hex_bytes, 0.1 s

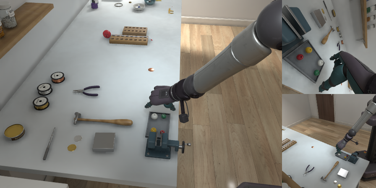R 75 695 756, 7 87 48, -99 0 13, 65, tips 15 -8 124, 15 101 125, 6 43 69, -10 41 60, -22 40 54. Camera 748, 0 64 77, 100 0 0

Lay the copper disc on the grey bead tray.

7BB8017FC8008008004F98008008008008008008007F98188008008008067F4800
